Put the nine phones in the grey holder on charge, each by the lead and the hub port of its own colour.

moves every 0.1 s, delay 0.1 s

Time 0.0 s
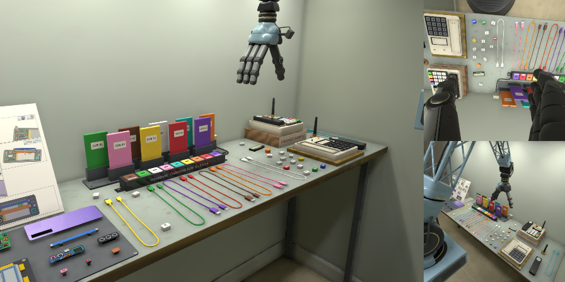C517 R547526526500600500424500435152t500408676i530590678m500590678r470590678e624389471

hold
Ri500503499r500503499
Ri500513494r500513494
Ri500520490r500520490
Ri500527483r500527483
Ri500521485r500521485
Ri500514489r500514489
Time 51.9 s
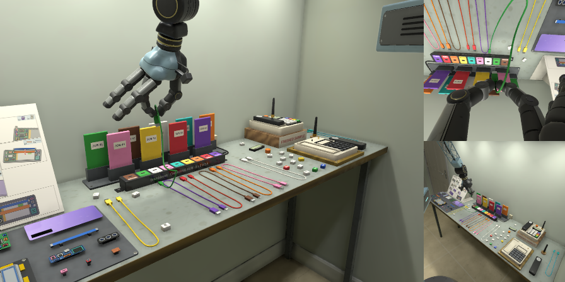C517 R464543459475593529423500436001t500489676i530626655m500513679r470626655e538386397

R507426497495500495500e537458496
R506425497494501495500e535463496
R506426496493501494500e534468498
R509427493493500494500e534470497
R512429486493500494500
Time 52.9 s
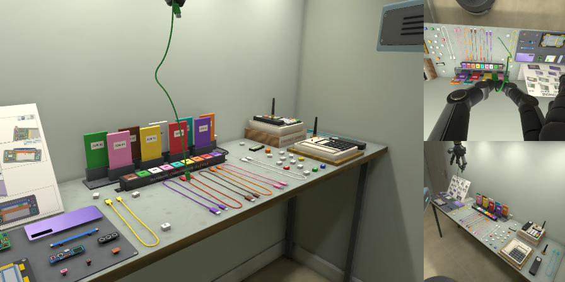C517 R483472440492599510423500436001t500489676i530626655m500513679r470626655e578348391

R543500440494500496500e534483480
R544510440495500496500
R543519442496500496500e527489494
R537533449496500496500e514495503
R530547460e497502504
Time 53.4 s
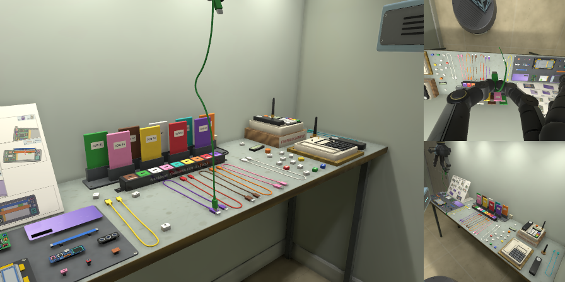C517 R503474413497600503423500436001t500489676i530626655m500513679r470626655e596339383

R515560478
R500567497
R485564517501500502500
R473556532503500504500
R465547541504500506500
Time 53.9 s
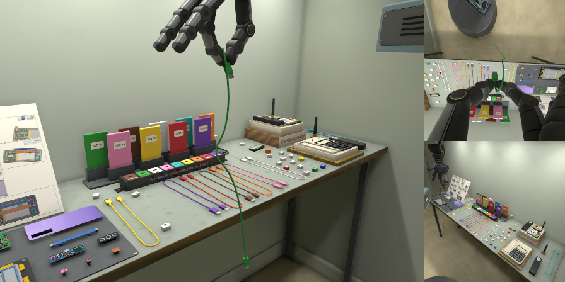C517 R507507407498600502423500436001t500489676i530626655m500513679r470626655e582346386

R461541546506501507500
R459538549507501508500e457532512
R459538548508500509500
R460539547508500509500
R461540546508500509500
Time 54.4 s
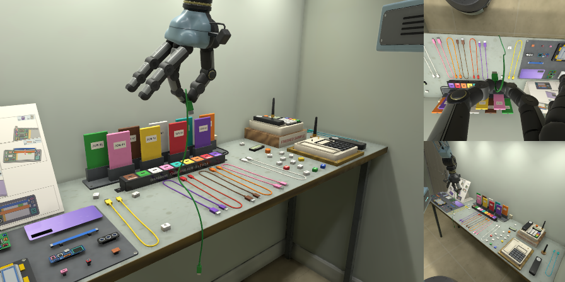C517 R486529430487598513422498437001t500489676i530626655m500513679r470626655e557363395

R461541547508501509500
R461543546508501509500
R461544545508500509500
R462545544507500508500
R465547541505500506500
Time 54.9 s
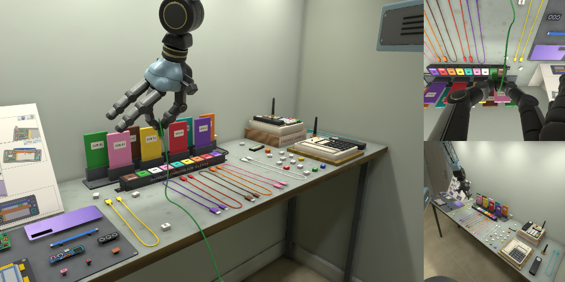C517 R468550452476594524422496437001t500489676i530626655m500513679r470626655e538386402

R469547538504500504500
R475544532
R480540524
R486532517
R490524512
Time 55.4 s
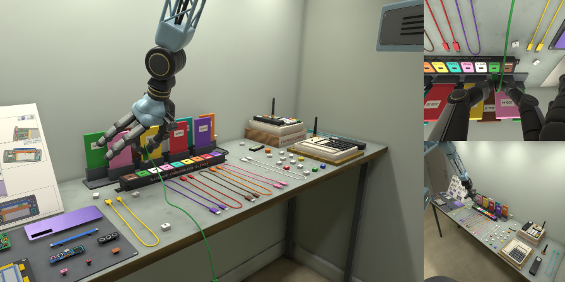C517 R453576470471592528422495437001t500489676i530626655m500513679r470626655e526413412

R494513507
hold
hold
R500499500500500501500
hold
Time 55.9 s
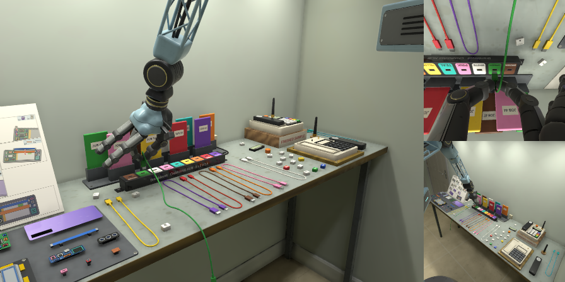C517 R451580472470591529422494437001t500489676i530626655m500513679r470626655e524421415

hold
R500501500501499501500
R500504500502498503500
R500506500502497503500
R501506501502498503500
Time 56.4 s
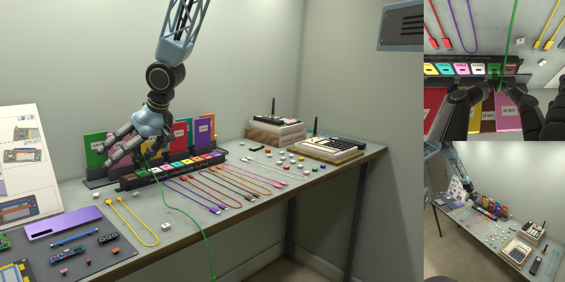C517 R450582472467590529424493436001t500489676i530626655m500513679r470626655e524422415

R501503501501499502500
hold
R500500500
hold
hold
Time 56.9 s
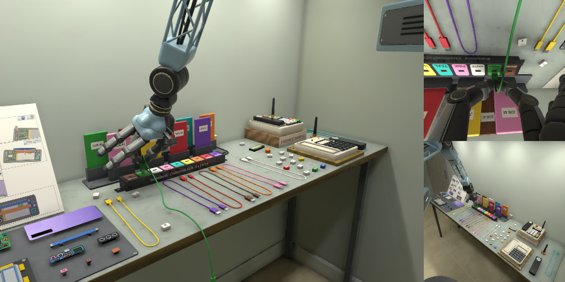C517 R450583473465589530425492435001t500489676i530626655m500513679r470626655e524423415

hold
R500501500500499499500
R500503501
R499503502
R499503502
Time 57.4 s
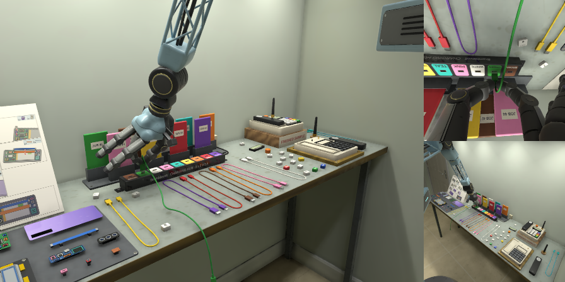C517 R450584473466589530425493434001t500489676i530626655m500513679r470626655e524423415

R499502501
R500503500
R500504500t500500499m500492497
R500505500t500501498m500491497
Rt500501497
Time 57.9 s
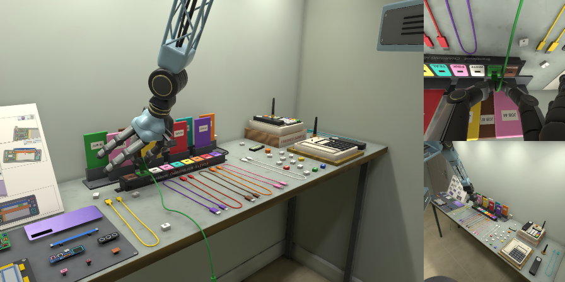C517 R450585473465589530425493434001t500488675i530626655m500512678r470626655e524425415

R501505500t500502497m500491496
Rt500504498
Rt500507499
hold
hold
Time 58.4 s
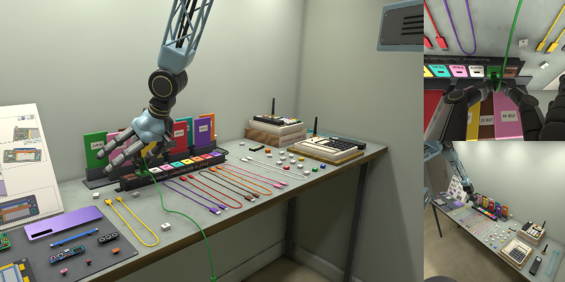C517 R450585473465589530425493434001t500487674i530626655m500511677r470626655e523425415

R500499501
R500495500
R500493500t500501500m500494499
R501492500
R502495499t500502500m500493498
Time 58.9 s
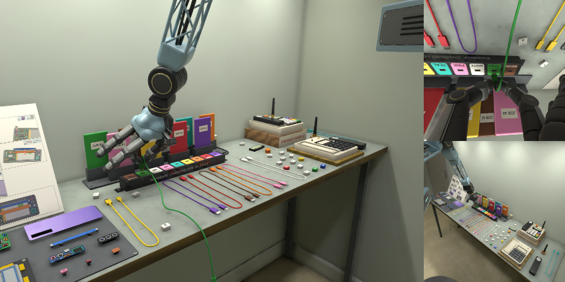C517 R450583473465589530425493434001t500488675i530626655m500512678r470626655e524423415

R502499499t500504498m500491496
Rt500506498
R501500499t500507497
hold
hold
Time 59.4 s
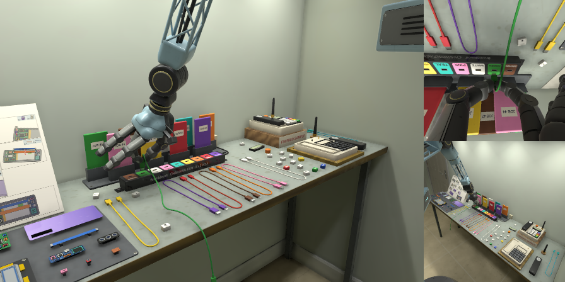C517 R450582473466589530425493434000t500488676i530626655m500512678r470626655e524422415

R500499500
hold
hold
R500500501496501497500
R499501501492502494500
R498500503491502492500
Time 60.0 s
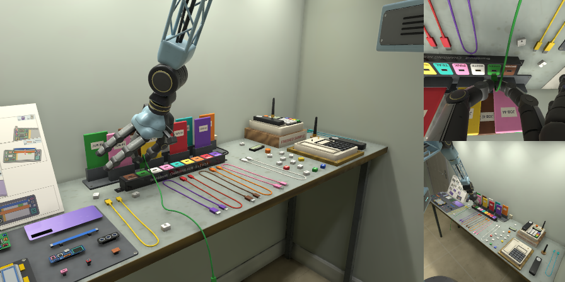C517 R450582472466589529425493434000t500488676i530626655m500512678r470626655e525422417

R498500502491502493500e509506525
R499499500494501496500
hold
R500499500499500500500
hold
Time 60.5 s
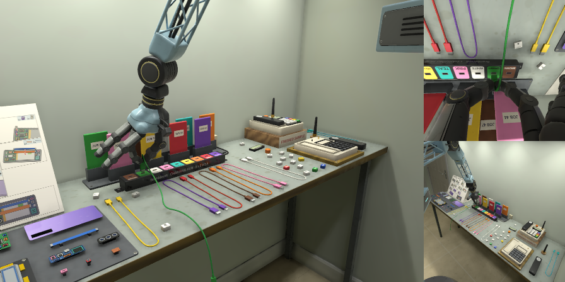C517 R450583473476595518422493437000t500488676i530626655m500512678r470626655e528424426

R500500500
hold
hold
R500501500500500499500
R500503501
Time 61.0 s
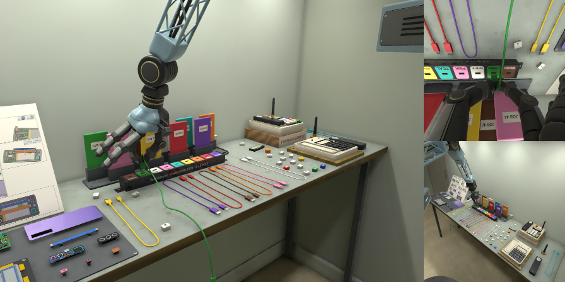C517 R450583473476596518422493437000t500488676i530626655m500512678r470626655e528424427

R499504501
R499503501
R500502501
R500503500
R500504500
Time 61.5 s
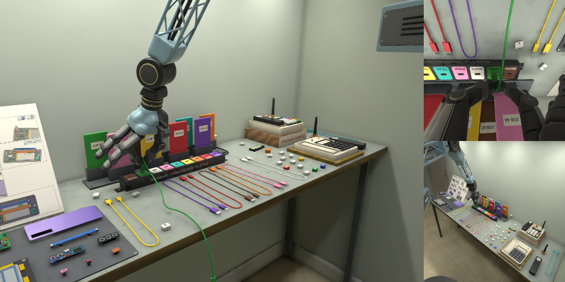C517 R449584473477596518422493437000t500488675i530626655m500512678r470626655e528426427

R500504500
hold
R501503500
Rt500502499m500493498
Rm500492497
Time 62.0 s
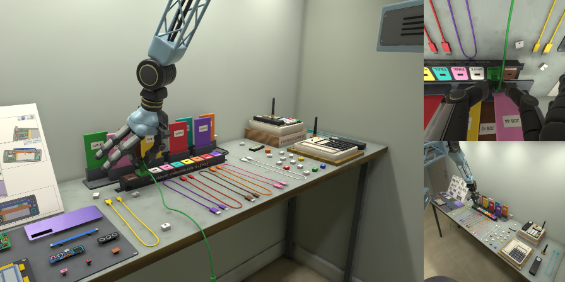C517 R449585473477596518422493437000t500488675i530626655m500512678r470626655e528427427

Rt500503499
Rt500505498m500491496
hold
R501505500500500501500t500506498
R502507500500499502500
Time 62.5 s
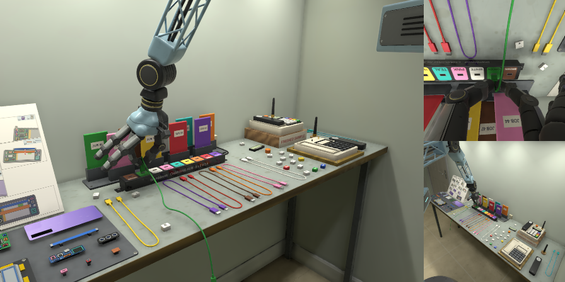C517 R449585473477596518422493437000t500488675i530626655m500512678r470626655e528427427

R502509500
R502510500
R501511500
R501510500t500501500m500494499
hold
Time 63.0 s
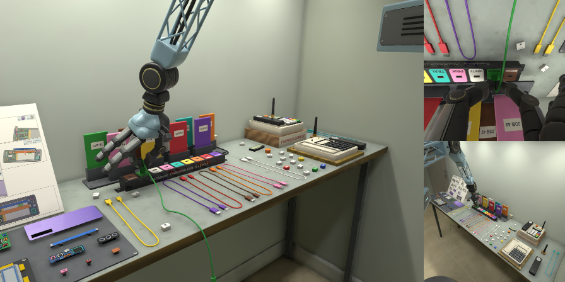C517 R449587473475595518423492437000t500489675i530626655m500512677r470626655e528428428

Rt500502500m500495500
Rt500503500
Rt500504499m500494499
Rt500505499m500493498
hold
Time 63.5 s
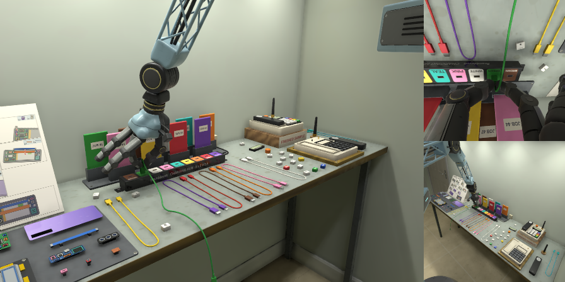C517 R449587473475595518423491437000t500488675i530626655m500512678r470626655e528428428

R501507500
R501503500
R501500500
R501499500
Rt500502498m500493497
Rm500491496
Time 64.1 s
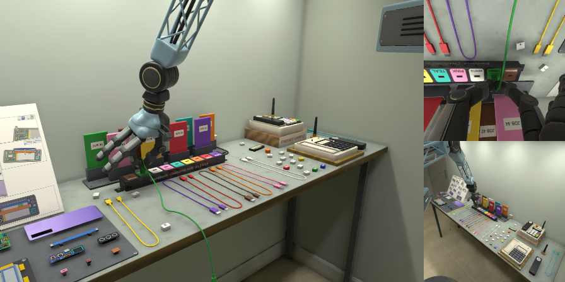C517 R449586473475595518423492437001t500488676i530626655m500512678r470626655e528427428

Rt500503496
Rt500496498m500504500
Rt500496498m500504500
Rt500495498
R500500500t500491501m500504499
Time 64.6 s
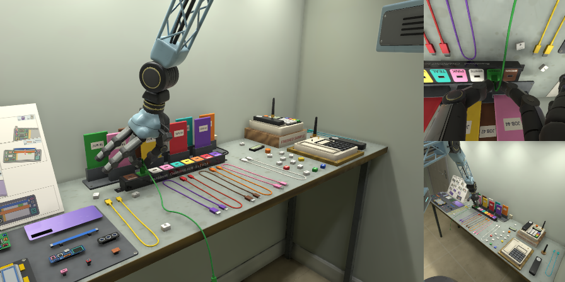C517 R450586473475595518423492437006t500485673i530626655m500515678r470626655e528427428

Rt500489502m500504499
Rt500491503m500505500
Rm500506501
Rm500506501
hold
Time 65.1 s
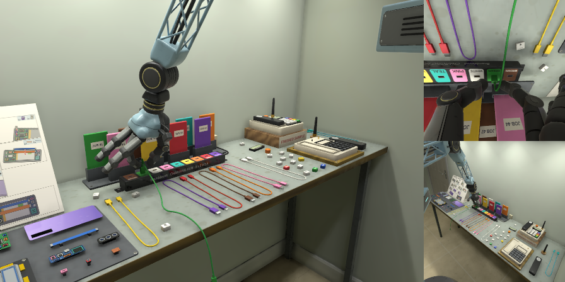C517 R449586473475595518423492437024t500474676i530626655m500521678r470626655e528427428

hold
R502494499
R504488498
R505480496
R506476496
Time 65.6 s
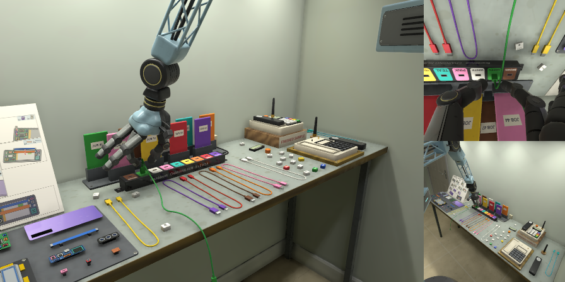C517 R451583473475595518423492437027t500474676i530626655m500524678r470626655e529425428

R507475495
R506477496
R503486497
hold
R500500500
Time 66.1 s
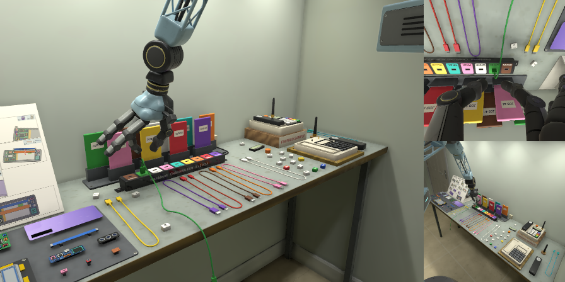C517 R453573470475595518423492437027t500474676i530626655m500524678r470626655e531414426

hold
R502499498
R509501489
R517504477
R526505463
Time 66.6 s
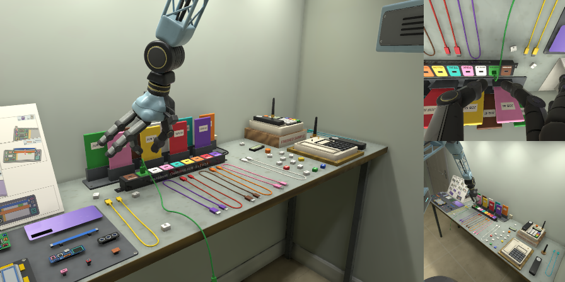C517 R455574468475595518423492437027t500474676i530626655m500524678r470626655e531413425

R533506455
R536507451
R538508450
R537508449
R538509448
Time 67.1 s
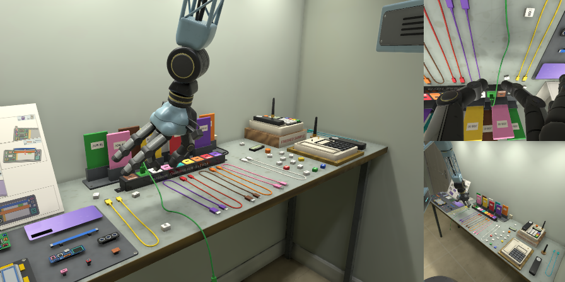C517 R473577444475595518423491437027t500474676i530626655m500524678r470626655e530405410

R538510448
R537511449
R537513449501500500500e492503456
R537516449503500500500e491509449
R536520450504500500500e490516440
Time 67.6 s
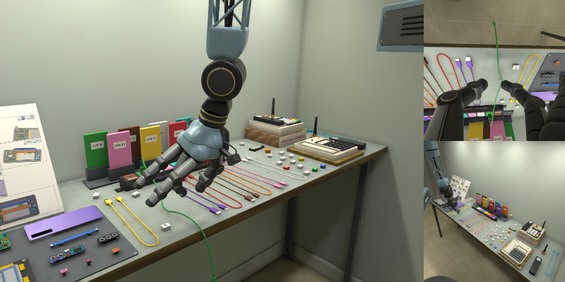C517 R492583417474595518423491437027t500474676i530626655m500524678r470626655e526403389

R534525453504500501500
R530535459505499501500
R525545468505499501500
R516552480505500501500
R508553491504500501500
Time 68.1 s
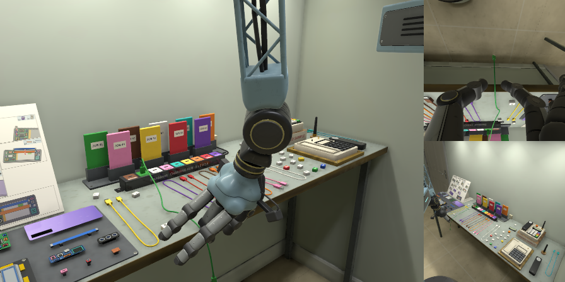C517 R508601396472593526424495436027t500474676i530626655m500524678r470626655e520419359

R501546500
R496534505502499501500
R496518505
hold
R500500500
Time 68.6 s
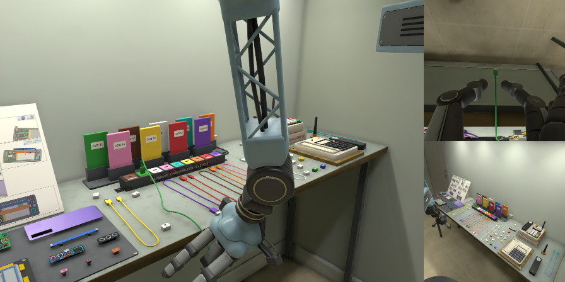C517 R508619397471591529424497435027t500474676i530626655m500524678r470626655e517443351

hold
hold
hold
R498505500498502496500
R495512500495504493500
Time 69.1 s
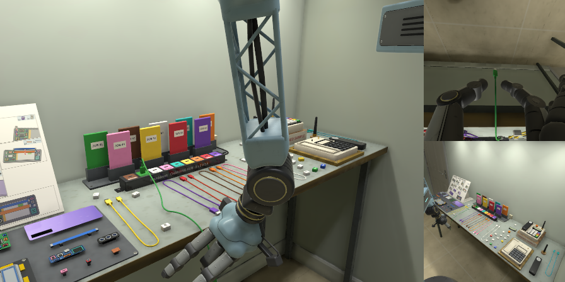C517 R507619396471591529424497435027t500474676i530626655m500524678r470626655e517443351

R492517502493506490500
R491517504493506489500
R491511507495504492500
R493505508
R496501506
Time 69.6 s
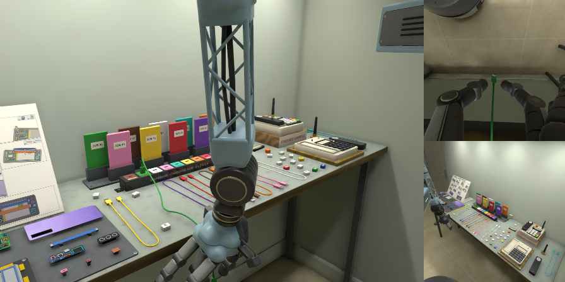C517 R504626398488597522419504442027t500474676i530626655m500524678r470626655e515445361

hold
hold
hold
Rt500507501m500496501
hold
R500500500t500508500m500495500
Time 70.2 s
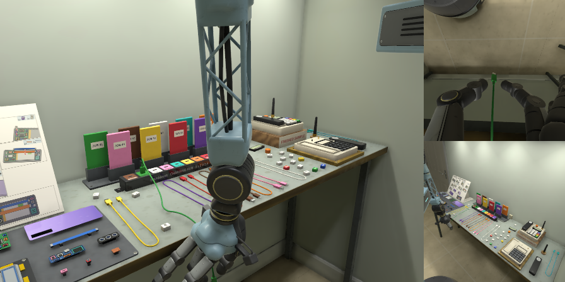C517 R503627399488597522419503442026t500475676i530626655m500524678r470626655e515445364

Rt500509499m500494500
Rt500510498m500494499
Rm500494499
Rm500493498
Rm500493499
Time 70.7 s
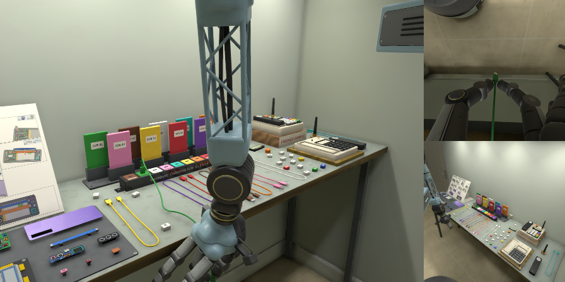C517 R503627400488597522419503442005t500487675i530626655m500516678r470626655e515445364

Rm500493498
Rt500503499m500493498
Rt500505499m500491497
Rt500506498
R501497499m500491496
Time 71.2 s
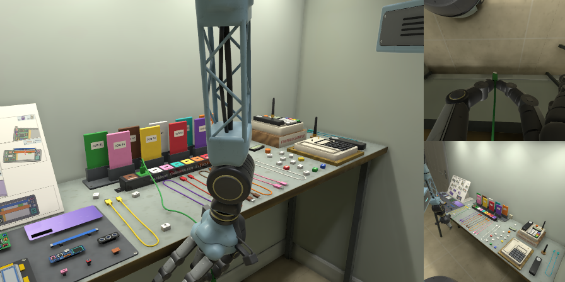C517 R503627399488597522419503442001t500488675i530626655m500512678r470626655e515445364

R505485494t500507498
R509469489
R511453487
R510443489
R505437494500499500500
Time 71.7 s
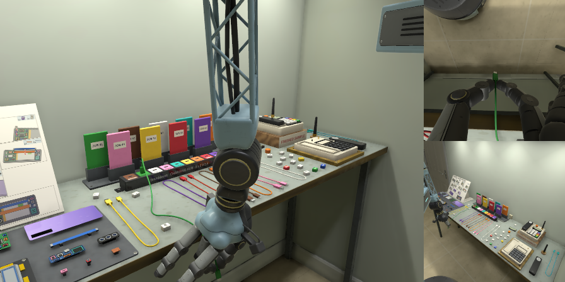C517 R506615396488597522419503442000t500489676i530626655m500513678r470626655e517433361

R501434501500498500500
R496433507500498501500
R493432511500497501500
R490432514500497502500
R488433516501496502500
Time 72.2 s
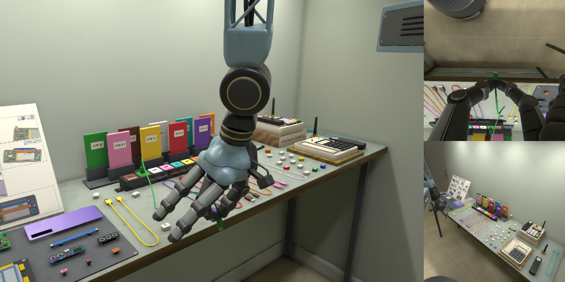C517 R505581396485597521421501439000t500490676i530626655m500513678r470626655e528400361

R487434519501496502500
R485435520501495503500
R483437525501495503500
R482440528501495503500
R479442533501494504500
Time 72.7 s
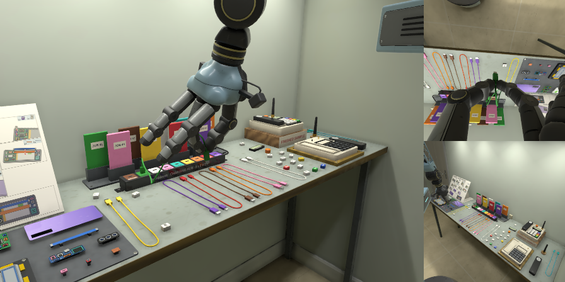C517 R498547406478595520427498432000t500490676i530626655m500513678r470626655e547372368

R477445536502494504500
R474450541502494504500
R472455543502494504500
R470463548503494504500e515490534
R470471551503494504500e508497534
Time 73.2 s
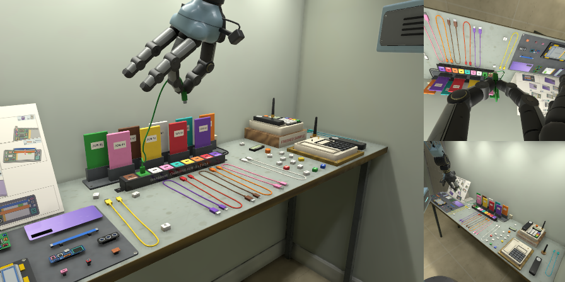C517 R485519425469593520435495424000t500490676i530626655m500513678r470626655e564357384

R470483552503494504500e500505538
R471494553503495504500e496512542
R470504554503495504500e490519546
R467512555503495504500e486526548
R462519552503495504500e481533547
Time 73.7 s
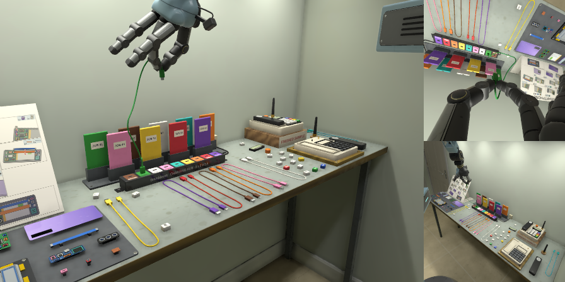C517 R469512453462590521443496418000t500490676i530626655m500513678r470626655e563361404

R458526547502495504500e476539542
R452530539502496503500e471545534
R448533531e467550526
R446536522e465554517
R446538516e464556510
